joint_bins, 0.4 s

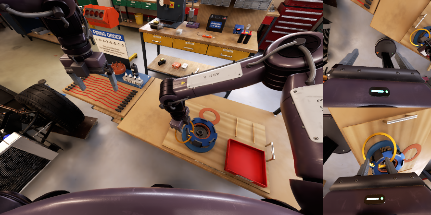R joints 105 10 -122 100 -76 6 115, 443 -99 148, 6 -29 -95, 87 -45 19, 46. L joints 152 39 -135 107 -79 42 143, 450 242 405, 0 0 -100, 0 -100 0, 110. Torso joints 871. Base. Camera 132 4 696, 62 2 -78, 3 -100 0

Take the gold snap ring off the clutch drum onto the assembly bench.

137 75 100 121 115 149 172 106 128 128 128 128 128 128 128 255 127 128 128 128
